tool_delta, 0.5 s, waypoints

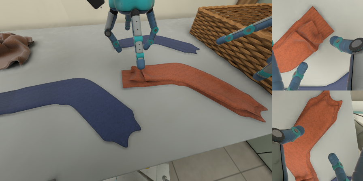R 250 115 150, 1 100 0, -80 0 -59, 60, tips 0 -37 123, 96 0 108, 0 36 123, -96 0 109. L -9 126 246, -1 100 0, -98 -1 -19, 56, tips 0 35 123, 96 0 109, 0 -34 123, -96 0 109. Base. Head 9 52. Camera 224, 0 78 62, 100 0 0

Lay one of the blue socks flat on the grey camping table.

R444476498500500559507t500496500i500500500m500504500r500500500 L439509501500500462508t500504500i500500500m500495500r500500500 B500500500 E501500
